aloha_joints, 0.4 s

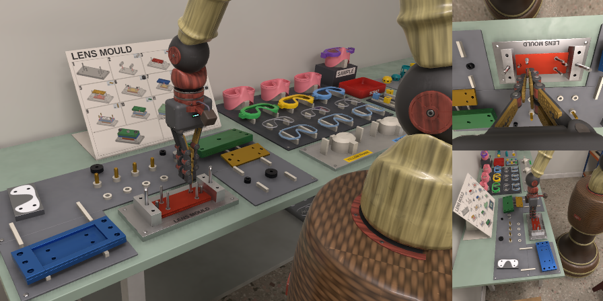R joints 20 17 35 101 0 26 10, 493 -170 70, 0 0 -100, 51 86 0, 4. Torso joints 239. Base. Camera 108 604 573, 32 -83 -46, -93 -38 4
[0.355, 0.305, 0.613, 1.764, 0.005, 0.459, 0.179, 0.03, 0.239, 0.000, 0.000, 0.000]

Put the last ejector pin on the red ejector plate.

[0.355, 0.295, 0.613, 1.773, 0.006, 0.460, 0.178, 0.00, 0.239, 0.000, 0.000, 0.000]
